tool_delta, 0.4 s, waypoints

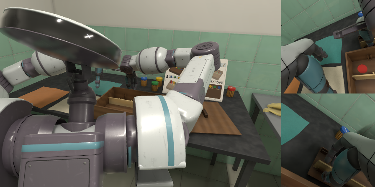R -54 503 1106, 0 100 1, 30 -1 95, 28, tips 21 34 153, 30 82 155, 6 83 155. L -244 388 977, 0 100 0, 9 0 -100, 119, tips 22 14 152, 30 -130 154, 6 -130 154. Base. Camera 1334, 1 43 90, 100 -3 0

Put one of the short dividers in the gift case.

R500500502500500500497t500502500i500498500m500497500 L500500500
